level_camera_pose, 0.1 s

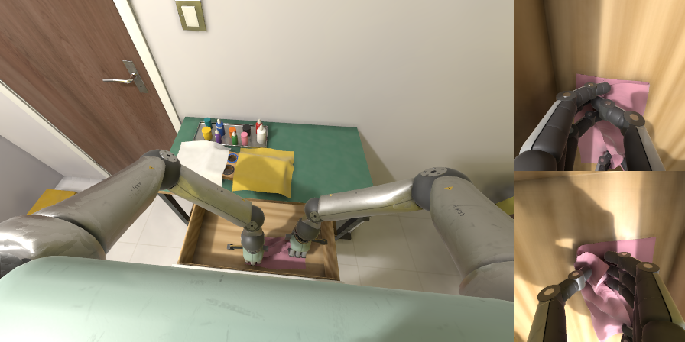R 163 853 192, 0 100 -1, -10 -1 -100, 22, tips 0 -21 145, 23 16 146, 0 19 147, -23 18 146. L -11 851 158, 1 100 -1, 10 1 100, 0, tips 0 -3 140, 23 6 141, 0 -16 149, -23 7 141. Base. Head 5 56. Camera 1490, 0 83 56, 100 0 0
R541713298500600499490499400022t500500500i500500500m500500500r500500500 L497713289501600499510501600000t500500500i500500500m500500500r500500500 B500500500 E500500

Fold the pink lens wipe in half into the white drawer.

R541714297500600499491499400036t500491500i500503500m500508500r500512501 Lt500487491m500523490r500499500
